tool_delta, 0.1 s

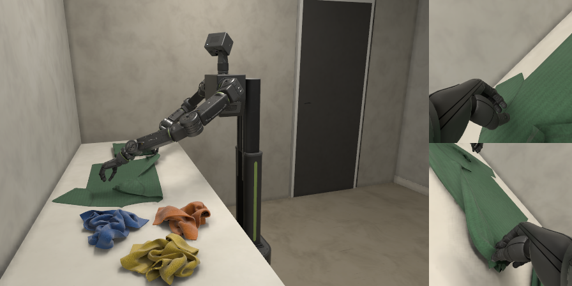R -388 520 1862, 0 100 0, -85 0 -52, 0, tips 14 34 106, 19 45 106, 3 44 107, -11 38 103, -24 40 92. L -521 500 1343, -24 97 -4, 95 25 20, 8, tips 13 -29 104, 18 -50 105, 3 -50 105, -10 -50 103, -24 -52 92. Base. Camera 1372, 0 24 97, 100 2 0

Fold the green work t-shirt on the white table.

R499506499t506547470i495473485m502484490r500500500l500501500 L500500500t500500500i500501500m500500500r500500500l500500500 B500500500
